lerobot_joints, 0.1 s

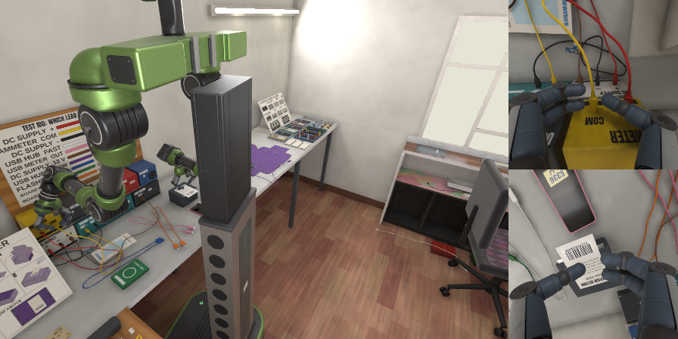R joints 10 -20 116 -39 -109 -78, 297 -326 926, 0 1 -100, 52 85 1, 20, tips 0 -19 129, 12 18 131, -12 18 130. L joints -14 22 73 -40 -90 -100, 608 159 950, -2 1 -100, 37 93 0, 20, tips 0 19 130, 12 -18 130, -12 -18 131. Torso joints 772. Base. Camera -449 712 1757, 28 -82 -50, -94 -33 2
{"right_j1.pos": 10.2, "right_j2.pos": -19.5, "right_j3.pos": 116.3, "right_j4.pos": -38.9, "right_j5.pos": -108.6, "right_j6.pos": -77.6, "right_grip.pos": 15, "right_thumb_x.pos": 0.0, "right_thumb_y.pos": -18.7, "right_thumb_z.pos": 129.3, "right_index_x.pos": 11.5, "right_index_y.pos": 17.7, "right_index_z.pos": 130.5, "right_middle_x.pos": -11.5, "right_middle_y.pos": 18.1, "right_middle_z.pos": 130.1, "left_j1.pos": -14.4, "left_j2.pos": 22.1, "left_j3.pos": 73.1, "left_j4.pos": -39.7, "left_j5.pos": -90.1, "left_j6.pos": -99.9, "left_grip.pos": 16, "left_thumb_x.pos": 0.0, "left_thumb_y.pos": 19.4, "left_thumb_z.pos": 129.6, "left_index_x.pos": 11.5, "left_index_y.pos": -18.0, "left_index_z.pos": 130.2, "left_middle_x.pos": -11.5, "left_middle_y.pos": -17.9, "left_middle_z.pos": 130.5, "t1.pos": 772.2, "forward.pos": 0.0, "left.pos": 0.0, "turn_left.pos": 0.0}

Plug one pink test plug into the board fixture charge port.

{"right_j1.pos": 10.2, "right_j2.pos": -19.6, "right_j3.pos": 116.3, "right_j4.pos": -38.9, "right_j5.pos": -108.7, "right_j6.pos": -77.6, "right_grip.pos": 15, "right_thumb_x.pos": 0.0, "right_thumb_y.pos": -19.5, "right_thumb_z.pos": 129.1, "right_index_x.pos": 11.5, "right_index_y.pos": 18.4, "right_index_z.pos": 130.5, "right_middle_x.pos": -11.5, "right_middle_y.pos": 18.4, "right_middle_z.pos": 130.3, "left_j1.pos": -15.0, "left_j2.pos": 14.8, "left_j3.pos": 88.3, "left_j4.pos": -40.2, "left_j5.pos": -97.7, "left_j6.pos": -99.6, "left_grip.pos": 15, "left_thumb_x.pos": 0.0, "left_thumb_y.pos": 19.0, "left_thumb_z.pos": 129.5, "left_index_x.pos": 11.5, "left_index_y.pos": -17.8, "left_index_z.pos": 130.2, "left_middle_x.pos": -11.5, "left_middle_y.pos": -17.6, "left_middle_z.pos": 130.5, "t1.pos": 772.1, "forward.pos": 0.0, "left.pos": 0.0, "turn_left.pos": 0.0}
